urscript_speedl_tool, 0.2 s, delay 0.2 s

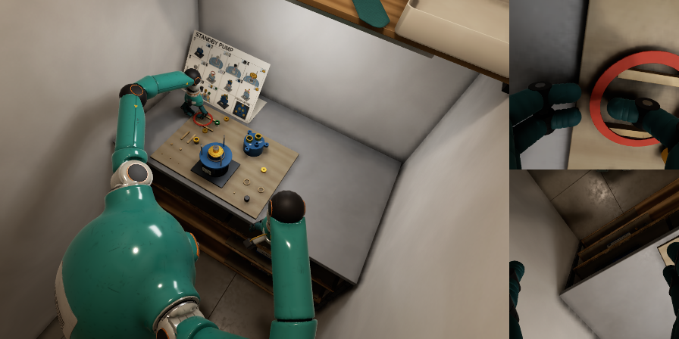R 123 786 296, 0 100 0, -49 0 87, 126, tips 0 -75 146, 12 74 147, -12 74 147. L -169 1129 1080, 1 100 0, 91 -1 -41, 20, tips 0 19 129, 12 -18 131, -12 -18 130. Base. Camera 1145, 9 82 57, 99 -11 0

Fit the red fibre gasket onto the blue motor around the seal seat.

speedl(in_tool([0.000, 0.000, 0.000, 0.00, 0.00, 0.00]), a=5) # right
rq_move(0) # right
set_thumb([0.000, 0.000, 0.000]) # right
set_index([0.000, 0.000, 0.000]) # right
set_middle([0.000, 0.000, 0.000]) # right
speedl(in_tool([0.000, 0.000, 0.000, 0.00, 0.00, 0.00]), a=5) # left
rq_move(234) # left
set_thumb([0.000, 0.000, 0.000]) # left
set_index([0.000, 0.000, 0.000]) # left
set_middle([0.000, 0.007, -0.004]) # left
set_base([0.000, 0.000, 0.00])
